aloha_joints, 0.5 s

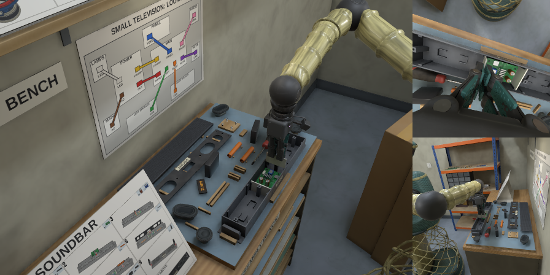R joints 114 55 68 127 100 81 -90, 582 -202 110, -1 -1 -100, 36 93 -1, 2. Torso joints 570. Base. Camera 631 727 897, 15 -77 -62, -98 -18 -1
[1.983, 0.958, 1.188, 2.208, 1.742, 1.411, -1.579, 0.02, 0.570, 0.000, 0.000, 0.000]

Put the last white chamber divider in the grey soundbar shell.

[1.980, 0.959, 1.186, 2.209, 1.738, 1.408, -1.579, 0.00, 0.570, 0.000, 0.000, 0.000]
